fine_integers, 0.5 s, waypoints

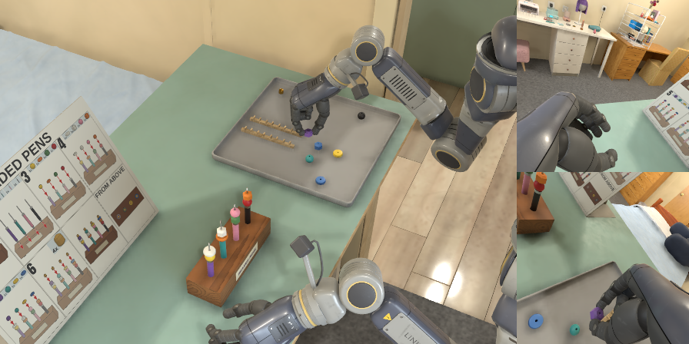R 425 -358 108, 0 0 -100, 98 18 0, 6, tips 15 30 125, 16 58 126, 6 44 68, -10 41 60, -22 40 55. L 526 191 160, 73 -37 -57, -45 -89 0, 25, tips 15 -27 124, 21 -66 125, 4 -67 125, -12 -67 122, -27 -69 109. Base. Camera 393 808 1111, 9 -71 -70, -99 -12 0
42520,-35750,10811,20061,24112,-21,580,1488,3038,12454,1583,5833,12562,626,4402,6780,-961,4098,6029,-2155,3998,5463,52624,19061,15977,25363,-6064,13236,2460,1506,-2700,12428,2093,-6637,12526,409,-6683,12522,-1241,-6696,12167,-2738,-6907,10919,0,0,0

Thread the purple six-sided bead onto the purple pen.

46966,-25095,16510,19907,24308,-17,0,1598,3717,12264,1662,5274,12386,621,4391,6752,-969,4118,6022,-2106,4017,5525,52622,19043,15980,25364,-6073,13239,2501,1513,-2679,12431,2089,-6698,12548,411,-6673,12485,-1244,-6715,12170,-2727,-6913,10916,-16,-15,0
